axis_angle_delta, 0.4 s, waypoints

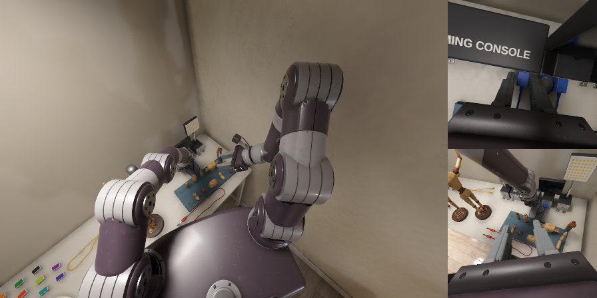R 349 -141 317, 44 64 -63, 82 -57 0, 41. L 548 44 46, 32 17 -93, 46 -89 0, 31. Base. Camera 11 -26 917, 54 -19 -82, -34 -94 0

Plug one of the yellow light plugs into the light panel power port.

right position: 0.0 0.0 0.0
left position: -5.0 0.5 14.3; rotation: -0.02 -0.01 -1.00 12.8
base: 0.0 0.0 0.0
